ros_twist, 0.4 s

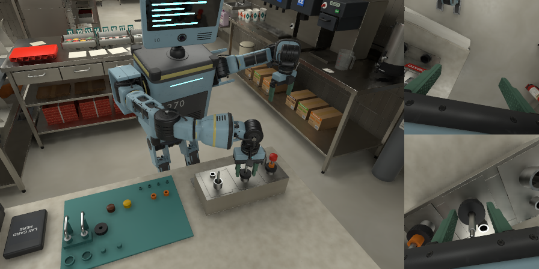R 547 22 139, 0 0 -100, -46 -89 0, 56. L 342 383 296, 0 0 -100, 0 100 0, 110. Base. Camera 1089 -547 906, -67 44 -60, 54 84 2

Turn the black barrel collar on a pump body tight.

right_twist: {linear: {x: 0.000, y: 0.000, z: 0.000}, angular: {x: 0.00, y: 0.00, z: 1.64}}
right_gripper: {position: 0.056}
left_twist: {linear: {x: 0.000, y: 0.000, z: 0.000}, angular: {x: 0.00, y: 0.00, z: 0.00}}
left_gripper: {position: 0.110}
cmd_vel: {linear: {x: 0.000, y: 0.000}, angular: {z: 0.000}}
